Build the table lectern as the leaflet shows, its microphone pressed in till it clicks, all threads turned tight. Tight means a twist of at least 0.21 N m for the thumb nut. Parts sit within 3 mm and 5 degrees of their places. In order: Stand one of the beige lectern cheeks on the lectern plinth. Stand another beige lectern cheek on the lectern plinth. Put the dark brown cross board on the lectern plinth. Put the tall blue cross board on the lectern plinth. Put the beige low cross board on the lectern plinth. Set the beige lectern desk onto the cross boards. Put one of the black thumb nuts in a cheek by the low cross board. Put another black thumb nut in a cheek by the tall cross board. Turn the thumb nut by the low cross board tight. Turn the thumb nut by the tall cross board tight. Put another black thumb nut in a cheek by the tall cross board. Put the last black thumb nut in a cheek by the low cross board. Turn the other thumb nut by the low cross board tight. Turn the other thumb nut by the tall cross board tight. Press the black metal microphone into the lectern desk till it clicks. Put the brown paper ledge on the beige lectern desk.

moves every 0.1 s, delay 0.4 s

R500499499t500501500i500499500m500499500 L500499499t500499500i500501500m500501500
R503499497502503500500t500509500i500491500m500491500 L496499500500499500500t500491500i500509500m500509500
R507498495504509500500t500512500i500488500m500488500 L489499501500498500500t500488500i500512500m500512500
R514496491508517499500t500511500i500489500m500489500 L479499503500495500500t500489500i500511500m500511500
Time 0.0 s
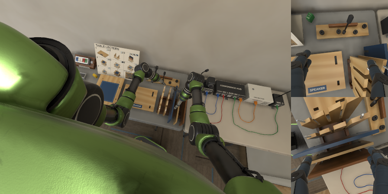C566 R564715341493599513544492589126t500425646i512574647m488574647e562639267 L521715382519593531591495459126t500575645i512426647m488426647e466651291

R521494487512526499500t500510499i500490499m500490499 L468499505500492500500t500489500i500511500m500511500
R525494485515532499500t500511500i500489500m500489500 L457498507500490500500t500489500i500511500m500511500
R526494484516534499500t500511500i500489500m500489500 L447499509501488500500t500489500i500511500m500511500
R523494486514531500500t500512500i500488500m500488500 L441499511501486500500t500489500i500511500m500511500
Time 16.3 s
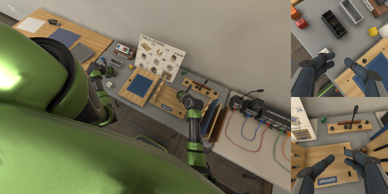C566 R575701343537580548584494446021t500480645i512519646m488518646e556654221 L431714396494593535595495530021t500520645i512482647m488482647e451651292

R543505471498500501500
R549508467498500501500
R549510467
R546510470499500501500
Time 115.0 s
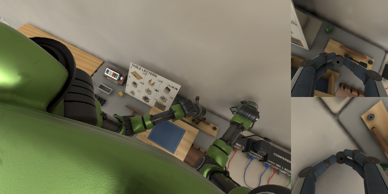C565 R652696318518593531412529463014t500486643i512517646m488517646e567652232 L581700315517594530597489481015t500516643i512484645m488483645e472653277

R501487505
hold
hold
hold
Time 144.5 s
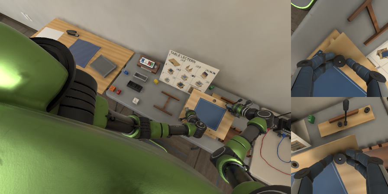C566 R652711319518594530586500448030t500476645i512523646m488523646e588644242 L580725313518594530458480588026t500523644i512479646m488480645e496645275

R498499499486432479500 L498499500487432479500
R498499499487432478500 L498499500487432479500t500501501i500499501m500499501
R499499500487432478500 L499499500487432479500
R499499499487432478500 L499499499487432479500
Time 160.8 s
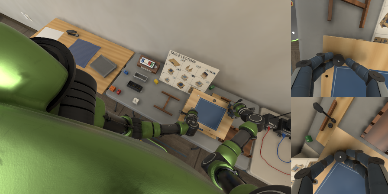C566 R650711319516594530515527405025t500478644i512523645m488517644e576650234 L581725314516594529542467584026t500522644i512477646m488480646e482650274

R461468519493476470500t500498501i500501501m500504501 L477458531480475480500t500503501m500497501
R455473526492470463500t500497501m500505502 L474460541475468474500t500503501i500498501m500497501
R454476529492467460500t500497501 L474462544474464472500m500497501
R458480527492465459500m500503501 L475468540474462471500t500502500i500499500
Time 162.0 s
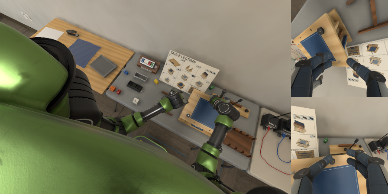C566 R625689335563555555578459453032t500475645i512525646m488524646e557653222 L565697337564576513451526583032t500525645i512476646m488476647e461654274

R486496509494459463500 L491495513479454477500
R486495509494459462500 L492495513479454477500
R487495510494459462500 L492496513479454477500
R486495510494460462500 L492496514480455476500
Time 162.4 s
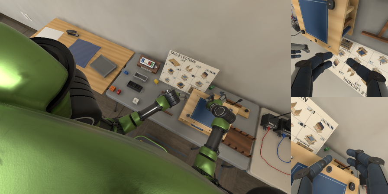C566 R619688339550534579564424492033t500475645i512525646m488524646e556654220 L562695342571561534430560539032t500525645i512476646m488476647e460654273

R487495510494460463500 L492495514480455476500
R486494510494460463500 L492494515480455476500
R485494511494460463500 L492493517479454477500
R483492513494459463500 L490492520478454478500
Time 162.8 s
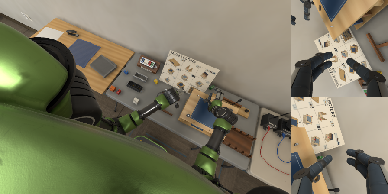C566 R614686343520524595520404520033t500475645i512525646m488524646e558653222 L559694348562554557444581484032t500525645i512476646m488476647e461654274

R479492516493459463500 L488491525478454479500
R476490519492460464500 L486490528479457482500
R472489522492461466500 L485489530480462485500
R472489521492466471500 L486490527483469489500
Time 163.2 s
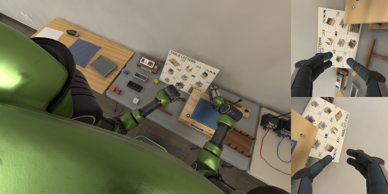C566 R608685347485530594466409523033t500475645i512525646m488524646e562653228 L556692354541555573489582444032t500525645i512476646m488476647e464653276

R474490519493471477500 L487491523486476492500
R476491517494476481500 L487492523487478493500
R477492516495479483500 L486492527485476492500
R474492518494477481500 L483493535481471491500
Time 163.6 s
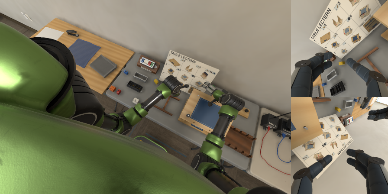C566 R599682353460550577425434503033t500475645i512525646m488524646e566651238 L551689364517567572537563432032t500525645i512476646m488476647e470652282

R468491523492472477500 L479495544475465489500
R461490529490466472500 L475498550471461488500
R455491534488463469500 L473502554468459488500
R452492535487461467500 L473505552469462488500
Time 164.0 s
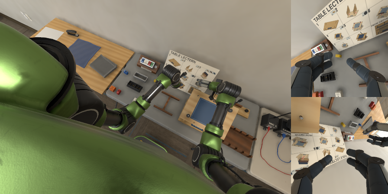C566 R591679359453566559413453483033t500475645i512525646m488524646e567648246 L546687372504579562562547437032t500525645i512476646m488476647e475650289

R451494534487460466500 L475506546472466489500
R453495531488462468500 L479505535478473491500
R458496527489467471500 L485503525484481494500
R467497520491474477500 L491501514490488496500
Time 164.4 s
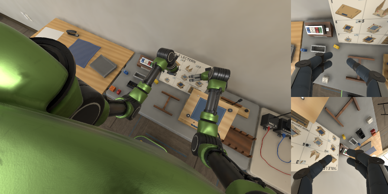C566 R578677368461586531415479452033t500475645i512525646m488524646e564642262 L538687389494595530591518462032t500525645i512476646m488476647e480643309

R477497514494481483500 L497500506
R486498508496488490500
hold
L501499498
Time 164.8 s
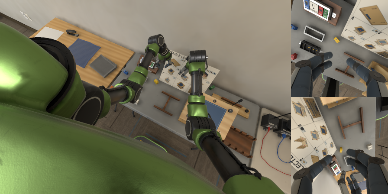C566 R564677377485599507436496423033t500475645i512525646m488524646e557634273 L532689399499600504599502487032t500525645i512476646m488476647e480637319

hold
R500499498501500500500
hold
hold
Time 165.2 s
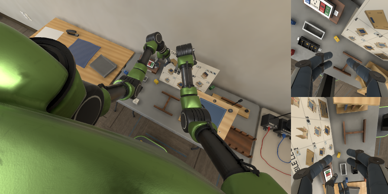C566 R558676382500600499451500413033t500475645i512525646m488524646e552629280 L531690402500600500600500492032t500525645i512476646m488476647e480635323

hold
hold
R501500498
R503500498 L502499498
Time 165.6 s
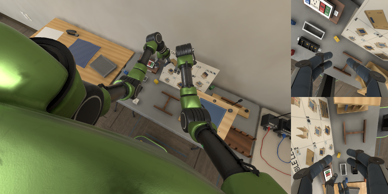C566 R558676382500600500451500413033t500475645i512525646m488524646e552629280 L531690401500600500600500492032t500525645i512476646m488476647e480635322

R503501498 L502499497
hold
hold
hold
hold
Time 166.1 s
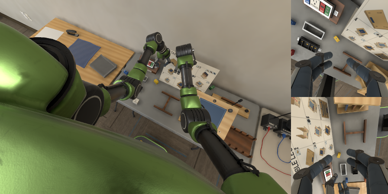C566 R559676382500600500451500413033t500475645i512525646m488524646e552629280 L531690401500600500600500492032t500525645i512476646m488476647e480635322

B501495500
B502488500
L502498498 B504480500
B506472500
B507464501
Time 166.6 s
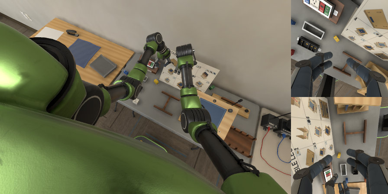C566 R559677382500600500451500413033t500475645i512525646m488524646e553629279 L531690401500600500600500492032t500525645i512476646m488476647e480636322

B508458501
B510452501
B511447500
B512442501
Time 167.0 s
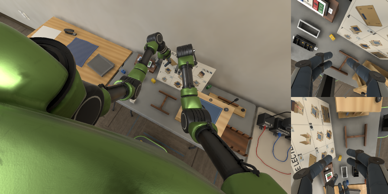C566 R560677381500600500451500413033t500475645i512525646m488524646e554630279 L533690401500600500600500492032t500525645i512476646m488476647e482635322

R501499498 B512438501
B513434501
B514431500
B514430501
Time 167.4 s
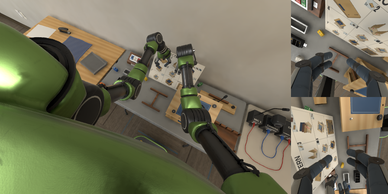C566 R559677381500600500451500413033t500475645i512525646m488524646e553630279 L532690401500600500600500492032t500525645i512476646m488476647e481635322

B514430501
B514430501
B514431501
B514434501
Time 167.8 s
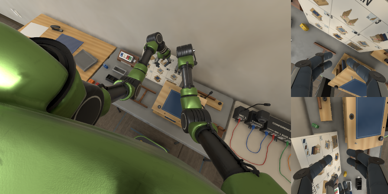C566 R559677381500600500451500413033t500475645i512525646m488524646e553630279 L532690401500600500600500492032t500525645i512476646m488476647e480636322

B513437500
B512441500
B511445501
B510451501
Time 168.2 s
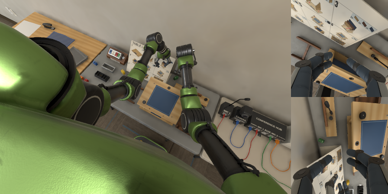C566 R559677381500600500451500413033t500475645i512525646m488524646e552630280 L531690401500600500600500492032t500525645i512476646m488476647e480636322

B508457501
B507464500
B506471500
B505478500
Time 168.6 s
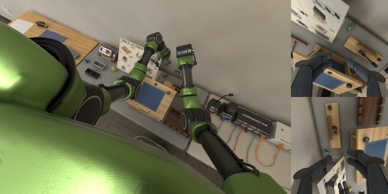C566 R558677381500600500451500413033t500475645i512525646m488524646e549630280 L531689401500600500600500492032t500525645i512476646m488476647e476636323

B503486501
B501494500
hold
hold
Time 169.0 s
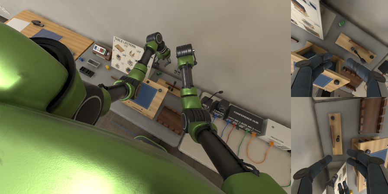C566 R558677382500600500451500413033t500475645i512525646m488524646e551630280 L531689401500600500600500492032t500525645i512476646m488476647e479636323

hold
hold
hold
hold
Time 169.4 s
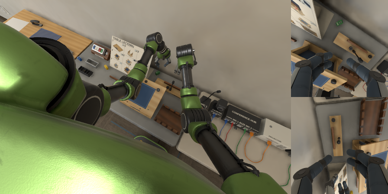C566 R559677381500600500451500413033t500475645i512525646m488524646e553630279 L531689401500600500600500492032t500525645i512476646m488476647e480636322

hold
hold
hold
R500500498 L500500498
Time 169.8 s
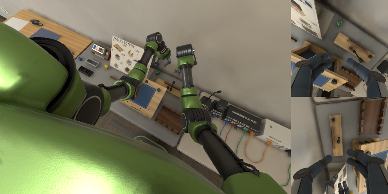C566 R559677381500600500451500413033t500475645i512525646m488524646e552630279 L531690401500600500600500492032t500525645i512476646m488476647e480636322

R501505498e501504502 L500505498e501504502
R501512498e501511502 L501512498e501511502
R501520498e501519502 L501520499e501519503
R500527499e501523502 L501526499e501523503
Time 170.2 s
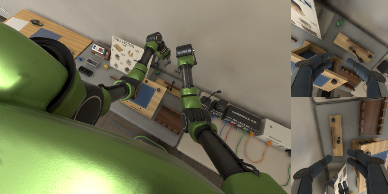C566 R559677381500600500451500413033t500475645i512525646m488524646e553630279 L531690401500600500600500492032t500525645i512476646m488476647e480636322

R500531499e501525502 L500530499e501524502
R500529499e501524502 L500529499e501524502
R500526498e501524502 L500526498e501524502
R500524498e501524502 L500524498e501524502
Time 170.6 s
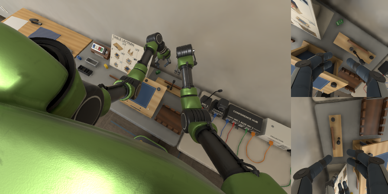C566 R559677381500600500451500413033t500475645i512525646m488524646e553630279 L531690401500600500600500492032t500525645i512476646m488476647e480635323

R501524498e501524502 L500524498e501524502
R501524498e501524502 L500524498e501524502
R501524499e501524502 L500523499e501524502
R500525499e500524502 L500525499e501524502
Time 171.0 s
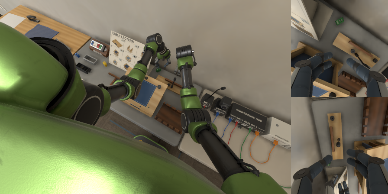C566 R559678381500600500451500413033t500475645i512525646m488524646e553630279 L531691401500600500600500492032t500525645i512476646m488476647e480636322

R500524499e500524502 L500524499e501524502
R500524498e500524502 L501524498e501524502
R500522498e501524502 L501522498e501524502
R500518498e501524502 L501518498e501524502
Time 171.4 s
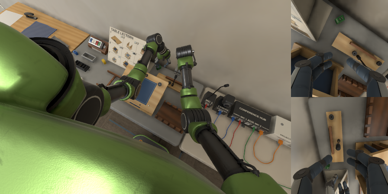C566 R559678381500600500451500413033t500475645i512525646m488524646e553630279 L531691401500600500600500492032t500525645i512476646m488476647e480635322

R500511499e501516503 L500511499e501516502
L500504499
hold
hold
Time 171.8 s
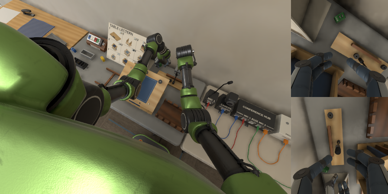C566 R559678381500600500451500413033t500475645i512525646m488524646e553630279 L531691401500600500600500492032t500525645i512476646m488476647e480636322

R501501498
R501506500
R501512502
R501518503
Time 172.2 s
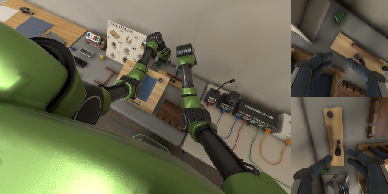C566 R559676382500600500451500413033t500475645i512525646m488524646e553629280 L531689401500600500600500492032t500525645i512476646m488476647e480635322

R501521503500501500500
R501521501
R501518500
R500511499
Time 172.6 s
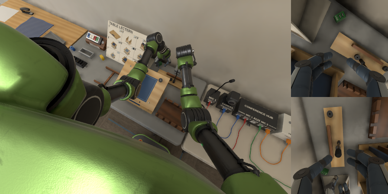C566 R559680382500600500451500413033t500475645i512525646m488524646e553629280 L531689401500600500600500492032t500525645i512476646m488476647e480635323

hold
R500501499
hold
hold
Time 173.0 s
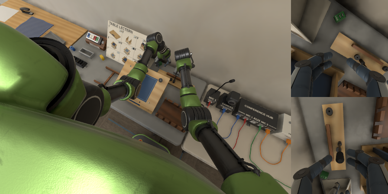C566 R559687383500600500450500413033t500475645i512525646m488524646e553628281 L531689401500600500600500492032t500525645i512476646m488476647e480635322

Rt500503500i500497500m500496500
Rt500511500i500489500m500488500
Rt500511500i500489500
Rt500510500i500489500m500493500
Rt500509497i500493498m500493498
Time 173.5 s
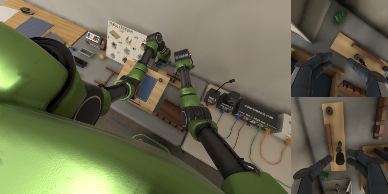C566 R559687383500600500450500413032t500475645i512525646m488524646e553628281 L531689401500600500600500492032t500525645i512476646m488476647e480635322

Rt500520489i500485493m500483492
R501498498t500524486i500482491m500478490
R501494498i500482491m500479490
R501489498t500524487i500480491m500477489
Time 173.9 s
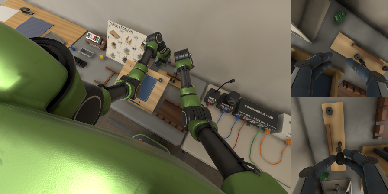C566 R559687383500600500450500413011t500485646i512514647m488514647e553628281 L531689401500600500600500492032t500525645i512476646m488476647e480635322

R500482499
R500475499t500525486i500479490m500476488 L501499498
R500465498t500526484i500478489m500475487 L506502495500501500500
R500457497t500529481i500475487m500472485 L512506491500503500500
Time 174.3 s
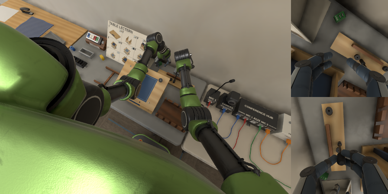C566 R559686383500600500450500413007t500488643i512512645m488513646e553628281 L531689401500600500600500492032t500525645i512476646m488476647e480635322

R500450490t500531480i500474486m500470484 L522512485500505500500
R500447482t500530481 L531518480501508500500
R500448472 L540524475501510500500
R500452466 L544529473501510500500
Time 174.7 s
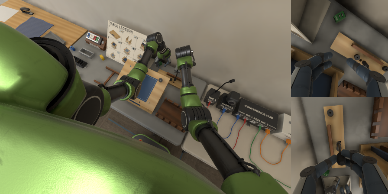C566 R559677383500600500450500413006t500489643i512512645m488513646e553628281 L532690401500600500600500492032t500525645i512476646m488476647e481635322

R499460465 L538534476500509500500
R499467468 L528536482500507500500
R499475476 L516531489
R499482483 L508524494
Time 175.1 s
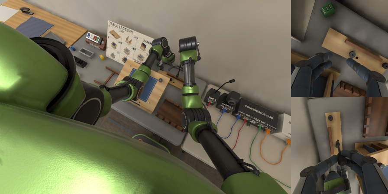C566 R559662378500600500450501413006t500489643i512512645m488513646e553630279 L541696395500600500599500484032t500525645i512476646m488476647e484635321

R499490490 L502514498
hold
hold
L500499498
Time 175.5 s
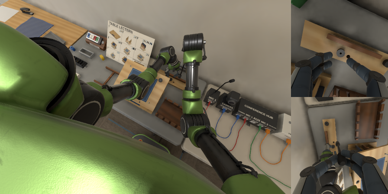C566 R559649367500600500450501413006t500489643i512512645m488513646e552633275 L553709389500600500597500475032t500525645i512476646m488476647e491632322

hold
hold
Rt500529482i500473486m500469483
hold
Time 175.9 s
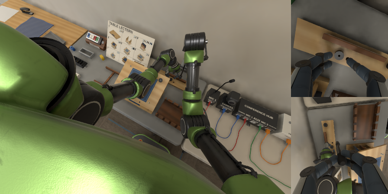C566 R559647366500600500450500413006t500489643i512512645m488513646e552634275 L553712389500600500597500475032t500525645i512476646m488476647e491631323

R500499499
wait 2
L499503499
L499508499500501500500
R500499499 L500512500
L500514500
L500513499
L499511498
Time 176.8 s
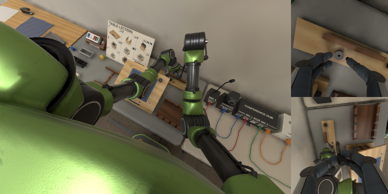C566 R559647366500600500450500413006t500489643i512512645m488513646e552633275 L553712389500600500597500475032t500525645i512476646m488476647e491631323

L500506498
hold
hold
L499499498
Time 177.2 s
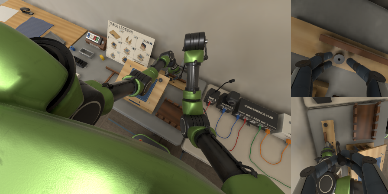C566 R559647366500600500450500413006t500489643i512512645m488513646e552633275 L553718389500600500597500474032t500525645i512476646m488476647e493628326

Rt500528483i500474485m500469482
Lt500497500i500504500m500504500
Lt500490500i500510500m500505500
Li500506500m500505500
Lt500496500i500505500m500505500
Li500501500m500501500
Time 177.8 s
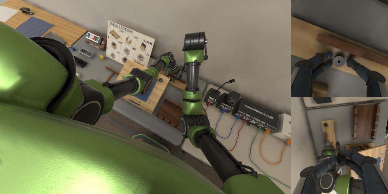C566 R559647366500600500450500413006t500489643i512511645m488513646e552633275 L553719389500600500597500474032t500525645i512476646m488476647e493627326

Lt500486494i500512496m500512496
Lt500472485i500522490m500522490
Lt500464477i500530484m500530485
R500500499 L500497499t500467479i500529485
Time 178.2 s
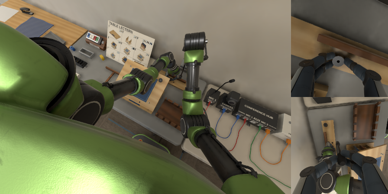C566 R559647366500600500450500413006t500489643i512511645m488513646e552633275 L553719389500600500597500474021t500519646i512482647m488480647e493627326

R500504501 L500492499t500470483i500528486m500528487
R500510505 L500484499t500476488i500524489m500524489
R500518510 L499472498t500479490i500522490m500522491
R500526514 L498462500
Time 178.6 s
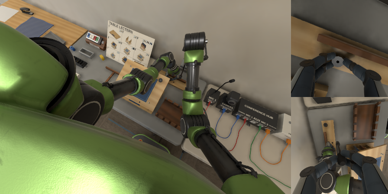C566 R559647366500600500450500413006t500489643i512511645m488513646e552633275 L553719389500600500597500474015t500514643i512483646m488481646e493627326

R501535519 L489455505500498500500
R501542523 L479453512500495500500t500475487i500525489m500525489
R501546526 L467456520500492500500t500471484i500527487m500527487
R501547526t500528484m500468481 L460462526500491500500t500469481i500530484m500530485
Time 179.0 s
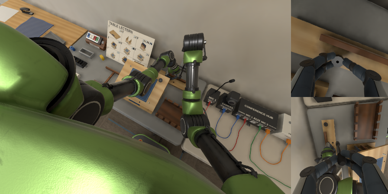C566 R559652369500600500450500413006t500489643i512511645m488513646e552633275 L553713389500600500597500474016t500515643i512483646m488481646e491631323

R501543522 L459468527500491500500
R501537517 L463473524500492501500t500469482
R501528510 L471479517500493501500t500474486i500526487m500526488
R501519505 L480485512500495501500t500479491i500522491m500522491
